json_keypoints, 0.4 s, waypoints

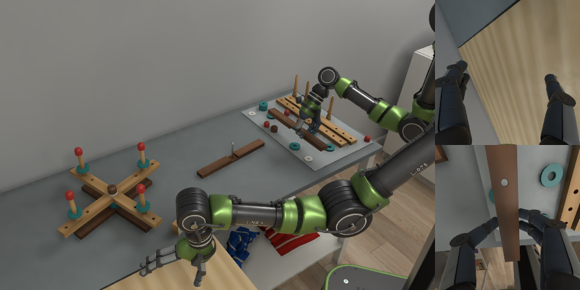R 429 -313 86, 1 -1 -100, -65 -76 0, 27, tips 0 -21 143, 12 23 146, -12 23 146. L 672 472 152, 49 20 -85, -78 -33 -53, 126, tips 0 75 145, 12 -74 147, -12 -74 147. Base. Camera 398 1017 1033, 22 -76 -62, -96 -29 1
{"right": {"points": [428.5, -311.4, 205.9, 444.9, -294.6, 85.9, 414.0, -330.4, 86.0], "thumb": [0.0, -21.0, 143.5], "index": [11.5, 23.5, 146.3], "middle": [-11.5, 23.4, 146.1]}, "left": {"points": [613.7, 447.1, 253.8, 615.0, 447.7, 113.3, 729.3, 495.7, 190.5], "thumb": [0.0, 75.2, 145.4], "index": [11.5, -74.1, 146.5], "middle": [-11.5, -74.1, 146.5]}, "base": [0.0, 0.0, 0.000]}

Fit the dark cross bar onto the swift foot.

{"right": {"points": [551.1, -208.1, 242.2, 564.5, -197.6, 122.4, 544.8, -223.7, 122.3], "thumb": [0.0, 8.4, 128.9], "index": [11.5, -3.7, 135.1], "middle": [-11.5, -3.7, 135.1]}, "left": {"points": [614.1, 447.3, 253.4, 615.4, 447.8, 112.9, 729.8, 495.8, 190.1]}, "base": [0.0, -0.1, 0.000]}
